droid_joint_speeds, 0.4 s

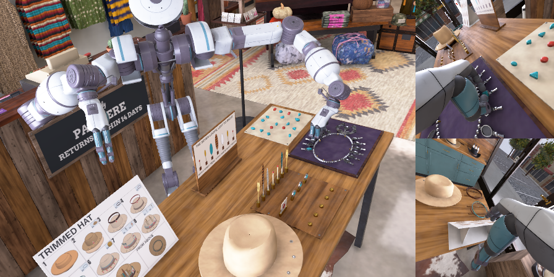R joints 96 59 -46 110 -115 94 -140, 720 -325 388, 0 0 -100, 100 0 0, 119, tips 21 -14 152, 30 130 154, 6 130 155. L joints 81 92 -84 89 132 -57 -84, 499 640 18, -5 0 -100, -48 88 3, 3, tips 24 -41 133, 27 -73 135, 9 -55 85. Torso joints 480. Base. Camera 1797 -196 1067, -81 17 -56, 27 96 -10

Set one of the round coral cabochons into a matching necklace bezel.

[0.00, 0.00, 0.00, 0.00, 0.00, 0.00, 0.00, 0.00, 0.000, 0.000, 0.000, 0.000, 0.000, 0.000, 0.000, 0.000, 0.000, 0.02, 0.05, 0.04, 0.07, -0.02, -0.06, 0.00, 0.95, 0.000, 0.005, 0.000, -0.002, -0.009, 0.000, 0.000, 0.001, 0.016, 0.000, 0.000, 0.000, 0.000]
